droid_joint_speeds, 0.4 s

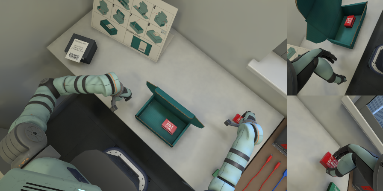R joints 58 26 -19 48 48 -68 31, 700 -255 71, 0 -1 -100, 100 3 0, 33, tips 12 16 104, 18 61 105, 3 62 105. L joints 33 43 -23 126 106 -140 88, 381 199 127, -39 14 -91, -85 31 42, 54, tips 13 -6 105, 18 -73 106, 3 -73 105. Torso joints 255. Base. Camera 262 -49 1058, 21 19 -96, 69 -73 1

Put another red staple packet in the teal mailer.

[-0.57, 0.14, 0.13, 1.45, 0.19, -0.99, 0.76, 0.77, 0.000, 0.000, 0.000, 0.000, 0.000, 0.000, 0.000, 0.000, 0.000, 0.00, 0.00, 0.00, -0.01, 0.00, 0.00, -0.01, 0.33, 0.000, 0.000, 0.000, 0.000, 0.000, 0.000, 0.000, 0.000, 0.000, 0.000, 0.000, 0.000, 0.000]
